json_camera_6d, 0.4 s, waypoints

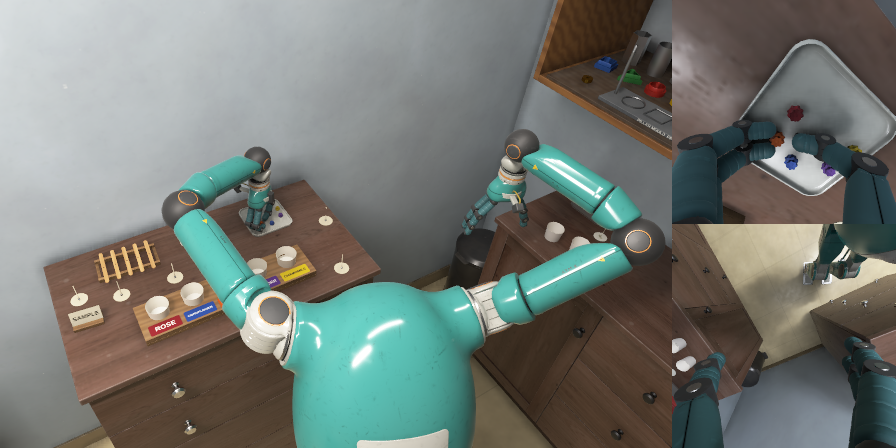R 394 0 1313, -4 72 69, -99 8 -13, 126, tips 0 -75 146, 12 74 147, -12 74 147. L -218 -1 1582, -4 73 69, 39 -62 68, 15, tips 0 17 129, 12 -16 130, -12 -16 131. Base. Camera 1099, 4 -72 -69
{"right": {"position": [0.394, 0.000, 1.313], "rotation": [0.150, 0.685, -0.713, -0.988, 0.078, -0.133], "gripper": 0.126, "thumb": [0.000, -0.075, 0.146], "index": [0.012, 0.074, 0.147], "middle": [-0.012, 0.074, 0.147]}, "left": {"position": [-0.218, -0.001, 1.582], "rotation": [-0.919, -0.294, 0.263, 0.393, -0.621, 0.678], "gripper": 0.015, "thumb": [0.000, 0.017, 0.129], "index": [0.012, -0.016, 0.130], "middle": [-0.012, -0.016, 0.131]}, "base": [0.000, 0.000, 0.000]}

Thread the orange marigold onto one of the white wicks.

{"right": {"position": [0.394, 0.000, 1.313], "rotation": [0.150, 0.685, -0.713, -0.988, 0.078, -0.133], "gripper": 0.126, "thumb": [0.000, -0.075, 0.146], "index": [0.012, 0.074, 0.147], "middle": [-0.012, 0.074, 0.147]}, "left": {"position": [-0.219, -0.001, 1.581], "rotation": [-0.919, -0.294, 0.262, 0.392, -0.622, 0.678], "gripper": 0.005, "thumb": [0.000, 0.012, 0.129], "index": [0.012, -0.010, 0.130], "middle": [-0.012, -0.011, 0.131]}, "base": [0.000, 0.000, 0.000]}
